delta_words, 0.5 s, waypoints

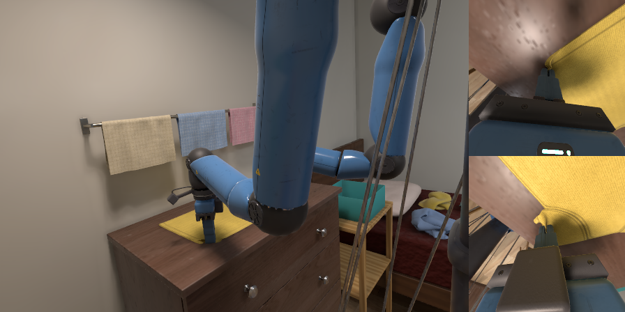R 85 354 806, -1 100 -1, -23 0 97, 4. L -104 354 694, 0 100 0, 0 0 100, 2. Base. Camera 558, -2 18 98, 100 10 0

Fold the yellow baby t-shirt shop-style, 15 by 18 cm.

R right 1 up 5 tipaway 0 close 3 L up 6 near 1 tipaway 0 close 2 B500500500
